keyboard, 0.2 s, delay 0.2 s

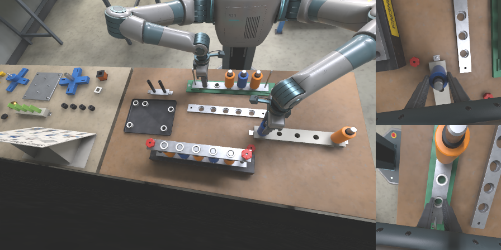R -35 800 583, 0 100 -1, -16 -1 -99, 22. L 218 745 289, 0 100 0, 16 0 99, 47. Base. Camera 844, -15 91 39, 99 16 0

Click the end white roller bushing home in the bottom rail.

R> r4 L> x10
